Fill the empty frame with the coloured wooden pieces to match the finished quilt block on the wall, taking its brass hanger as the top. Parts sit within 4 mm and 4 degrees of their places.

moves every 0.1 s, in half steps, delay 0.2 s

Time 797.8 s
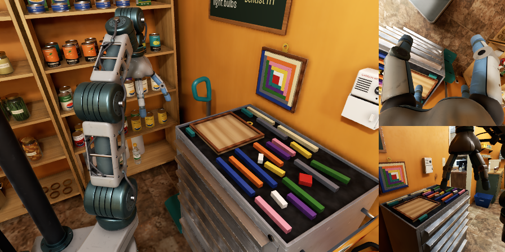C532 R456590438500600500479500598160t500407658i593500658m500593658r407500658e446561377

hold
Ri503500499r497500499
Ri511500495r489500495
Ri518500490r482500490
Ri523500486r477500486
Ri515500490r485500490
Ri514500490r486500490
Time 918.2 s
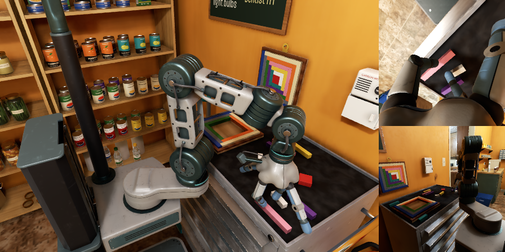C532 R557639366499600501588501548028t500477657i624500638m500524658r376500638e495553396

hold
hold
R501512502t500505500m500495500
R501522502
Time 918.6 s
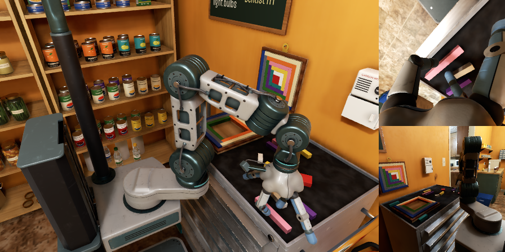C532 R558641363500600500588500547028t500477657i624500638m500524658r376500638e497553394

R501522502t500505500m500495500
R500514500t500505500m500495500
R500508500499500498500t500503499i499500501m500496498r502500502
Ri498500502m500496498r505500504
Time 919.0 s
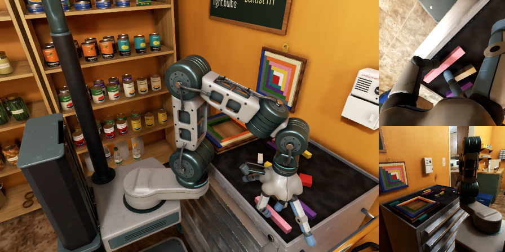C532 R558645363500600500588500547018t500482658i624500638m500519658r376500638e499553394

Rt500503499i497500503m500496498r506500505
Ri496500503
Ri495500504r504500503
Ri495500504
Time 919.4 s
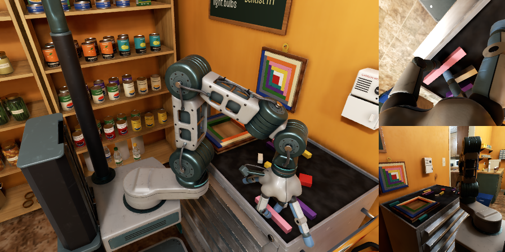C532 R558645363500600500588500547015t500484657i621500640m500517657r381500642e499553394

R500500500
hold
R500496500
R500482500
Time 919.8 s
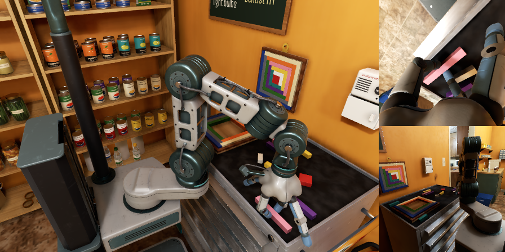C532 R558645363500600500588500547015t500484658i616500644m500517657r384500644e498553394

R499464503500498500500
R498456518500492500500e484500520
R494460542501482502500
R491474578499466503500i499500501r501500501
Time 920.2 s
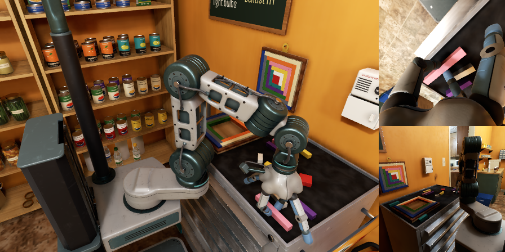C532 R558640363500600500588500548015t500484658i616500645m500518657r384500644e496553396

R486488610498450504500
R483496626498444504500
R482498629497442507500
R484500628497442507500
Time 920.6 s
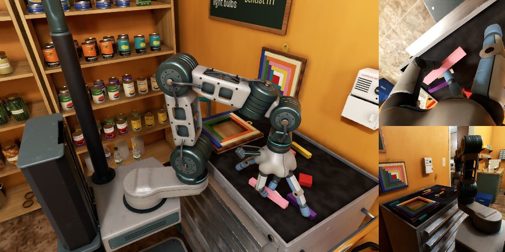C532 R556635382499600498571502571015t500484658i615500645m500518657r384500645e488554403

R484500628498442504500
R482500629498442504500
R482500629498442504500
R482500629497442502500
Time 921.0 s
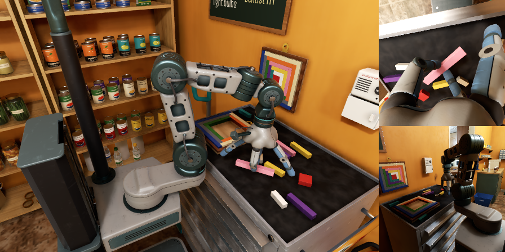C532 R552635409497600494534506594015t500484658i615500646m500518657r385500645e485554407

R481500628497444502500
R482500629497444502500
R484500628498442501500
R483500626497446499500
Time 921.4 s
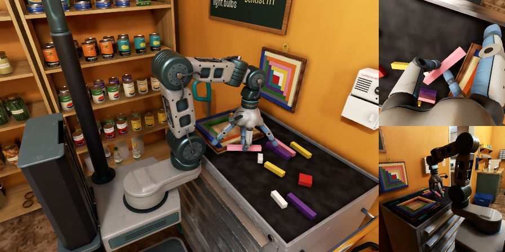C532 R548635437498599490492510599015t500484658i615500646m500518657r385500645e489553414

R482502618497454499500
R487504590499468498500
R493506558500484500500
R498502526502494499500
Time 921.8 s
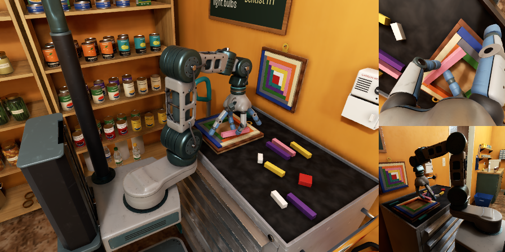C532 R545636463502599486456513589015t500484658i615500646m500518657r385500645e494553425

hold
hold
hold
hold
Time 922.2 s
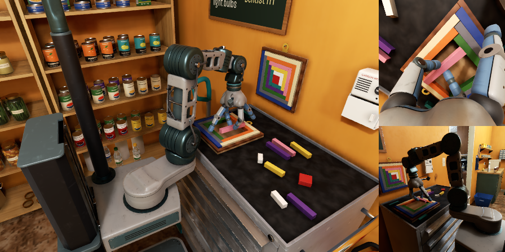C532 R545636468503599487452513587015t500484658i615500646m500518657r385500645e495553427

R500500500
R500502500502500496500
R502506499507500488500
R502510499508500487500
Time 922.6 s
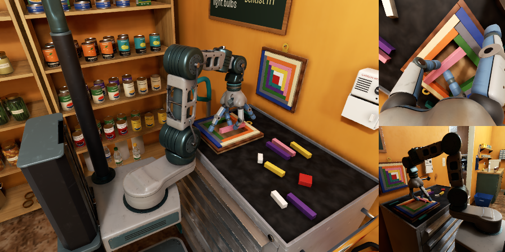C532 R545637468504599487453513587015t500484658i615500646m500518657r385500645e494553427

R500512500e484500494
R497510499
R496504498
hold
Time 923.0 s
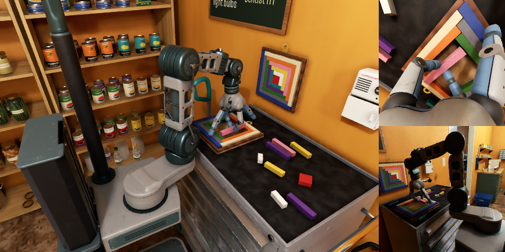C532 R545639468510599491453512588015t500484658i615500646m500518657r385500645e491553425

R499500498
R498508501
R500516500498500504500
R502520499497500507500
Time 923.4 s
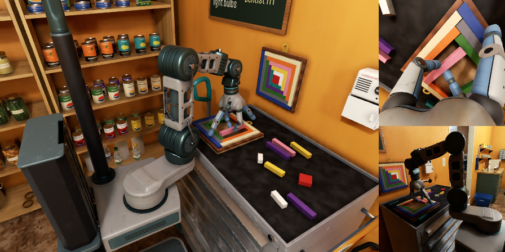C532 R544639468510599491453512588015t500484658i615500646m500518657r385500645e491553425

R503516501496500505500
R501510502
hold
hold
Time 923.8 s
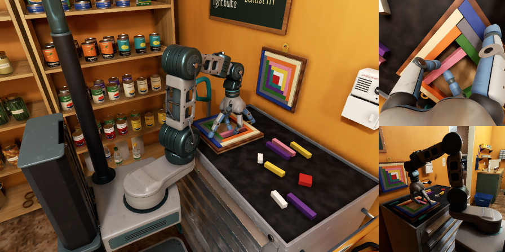C532 R545643468506599489453513587015t500484658i615500646m500518657r385500645e493553427

R502500499501500502500
hold
hold
hold
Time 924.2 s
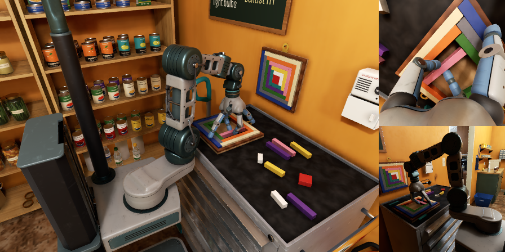C532 R545643468506599489453512587015t500484658i615500646m500517657r385500645e493553427

R499496498t500501499m500498499
R499494498t500501500m500499500
R500490500t500498500m500502500
R500488500t500496500m500504500
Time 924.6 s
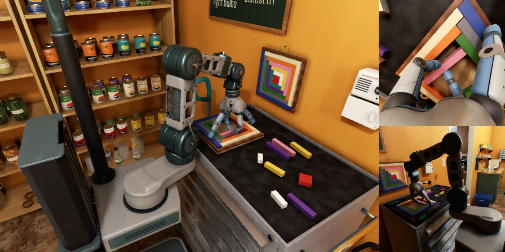C532 R545642468506599489453512587015t500484658i615500646m500518657r385500645e493553427

R502490496499500498500t500492500i503500498m500507500r498500498
R505494489t500494500i506500496m500504500r495500496
R510498482i507500495r493500495
R514500474i505500495r494500495
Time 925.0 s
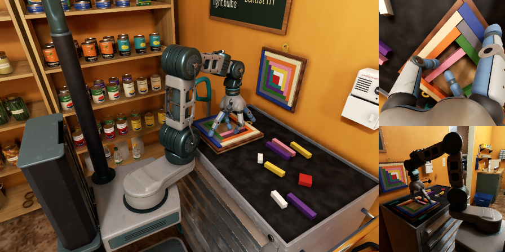C532 R545640467506599489453513587028t500477658i618500644m500523658r383500644e493553426

R516502470
R514502474i503500498r498500498
R509500485
Rr499500499
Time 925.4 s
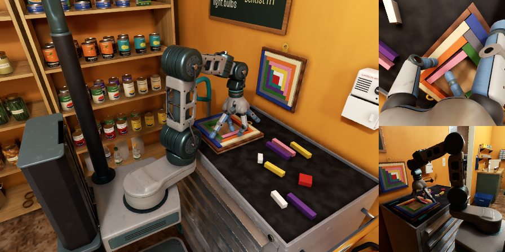C532 R548641461506599489453513587029t500476658i623500639m500524658r377500639e493553423

hold
hold
R496496505t500503499m500495498
R495490511500502500500t500506497i499500501m500491496r502500501
R503484508500510500500i498500502m500491496r503500502
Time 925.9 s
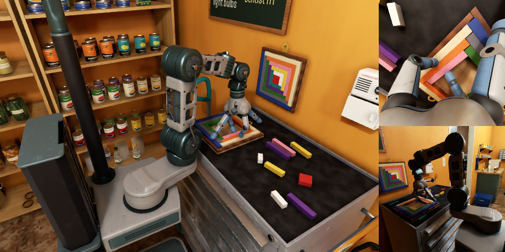C532 R548640461506599489453513587028t500476658i624500639m500524658r376500638e493553423

R518480495501522502500t500505498i497500503m500493497r504500504
R544482483503544501500t500499502i501500499m500502503r498500498
R562486474503564501500t500503499i500500499m500495498r499500500
R572492471503574501500t500498502i502500498m500504503r497500497
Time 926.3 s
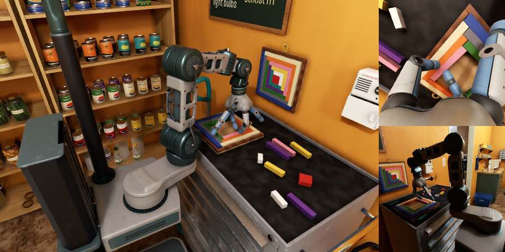C532 R552636461504599489469512594015t500482655i622500640m500516654r379500641e496553425

R576498469503578501500t500504498i499500501m500493497r501500500
R577500468503580501500t500496502i502500499m500505503r499500499
R577500468503580498500t500498501r499500499
R577502468503580498500t500497502
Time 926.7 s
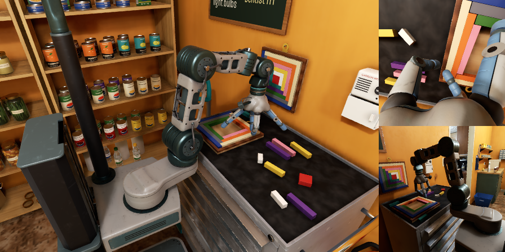C532 R568635454497599490525510596012t500483656i623500639m500514655r377500639e507556428

R574502468503580498500
R581510466502578496500
R581516466501570497500
R565522471502548499500
